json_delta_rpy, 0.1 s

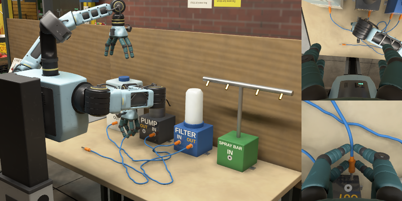R 477 -26 63, -7 0 -100, 0 100 0, 2, tips 19 -8 132, 19 10 132, -19 12 129, -19 -12 129. L 468 17 456, 0 0 -100, 0 -100 0, 112, tips 19 66 131, 19 -66 131, -19 -66 131, -19 66 131. Base. Camera -870 -1208 735, 76 59 -27, 61 -79 -1

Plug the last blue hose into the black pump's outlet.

{"right": {"position": {"x": 2.0, "y": -1.1, "z": -0.1}, "rotation": {"roll": 0.0, "pitch": 0.0, "yaw": -0.6}, "grip": 0.00}}
